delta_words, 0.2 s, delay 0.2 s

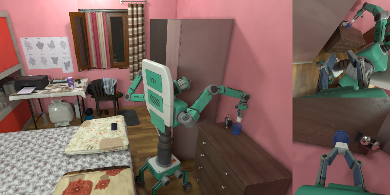R 927 888 1525, 0 100 0, -18 0 98, 23. L 110 712 1984, 78 49 -39, 9 -70 -71, 34. Base. Camera 1892, 0 41 91, 100 0 0

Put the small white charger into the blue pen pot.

R right 1 down 41 near 2 close 22 L right 0 B500500500
